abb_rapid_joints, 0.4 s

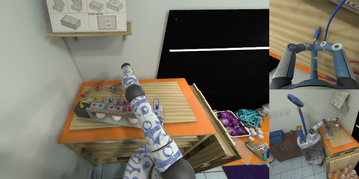R joints -26 71 -32 41 13 82 -62, 654 92 912, -10 -33 -94, 31 89 -34, 0, tips 0 -5 134, 7 4 133, -7 4 135. Torso joints 571. Base. Head -3 46. Camera 21 147 1597, 70 -3 -72, -5 -100 0
MoveAbsJ [-26.4,71.1,-32.2,41.3,13.1,81.5,-61.9], vmax, fine, tool0;
g_MoveTo 0.0;
Set_thumb [0.0,-4.6,134.0];
Set_index [6.7,4.3,133.5];
Set_middle [-6.7,4.0,135.0];
Set_torso [571.1];
Set_base [0.0,0.0,0.0];
Set_head [-2.8,45.7];

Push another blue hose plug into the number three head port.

MoveAbsJ [-30.8,61.5,-32.8,58.3,14.1,69.5,-60.3], vmax, fine, tool0;
g_MoveTo 0.1;
Set_thumb [0.0,4.3,127.3];
Set_index [-3.6,-2.0,125.2];
Set_middle [5.5,-3.4,124.7];
Set_head [-2.9,45.7];
